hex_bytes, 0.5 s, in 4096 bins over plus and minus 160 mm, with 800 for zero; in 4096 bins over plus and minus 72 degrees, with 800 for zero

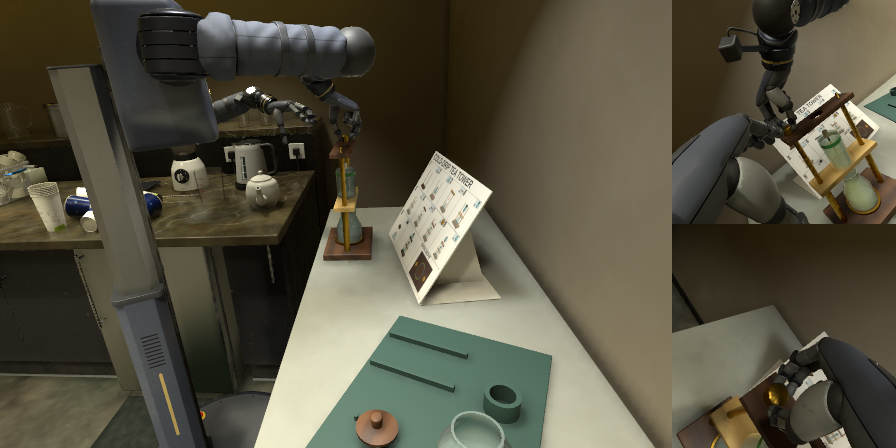R 16 204 1208, 0 100 0, 94 0 35, 16, tips 16 31 123, 23 64 125, 6 60 123, -10 43 56, -22 42 51. L -140 192 1296, 39 83 -40, -74 54 39, 96, tips 15 12 123, 21 -106 124, 4 -106 125, -13 -107 122, -28 -104 102. Camera 1383, -3 37 93, 100 7 0

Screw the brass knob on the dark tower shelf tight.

8057FE7FA7FF7FF7E7B777986F883C8138A281F80087D81C8008008008008008007FF800800800800800000800800800800800800800800800800800800800800800
